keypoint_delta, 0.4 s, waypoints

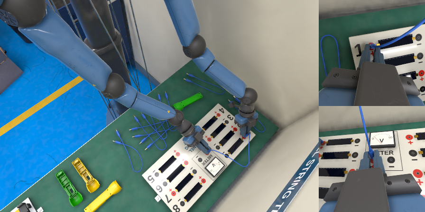R 220 943 224, 68 50 -54, -63 0 -78, 12. L 422 953 311, 18 87 -47, -92 -2 -39, 12. Base. Camera 1011, -1 90 44, 100 1 0

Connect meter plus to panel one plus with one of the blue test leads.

R500508500492500491507500509 L500501499511501506489500497 B500500500
